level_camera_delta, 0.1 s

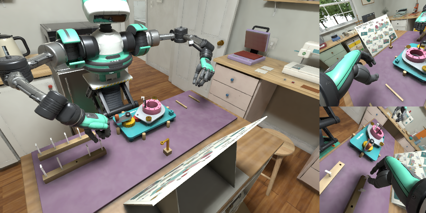R -204 457 439, -1 100 -1, 79 1 62, 3, tips 15 34 125, 16 60 126, 6 44 74, -10 40 66, -21 39 60. L 205 381 772, -37 88 -29, -21 23 95, 31, tips 15 -24 124, 23 -69 125, 6 -70 125, -10 -40 66, -22 -39 60. Base. Camera 558, 2 57 82, 100 -4 0

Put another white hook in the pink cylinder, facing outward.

R498509500500499500500t500500500i499501500m500499499r500500500l500500499 L500500500500500500501t500500500m500499500r500500500l500500500 B500500500
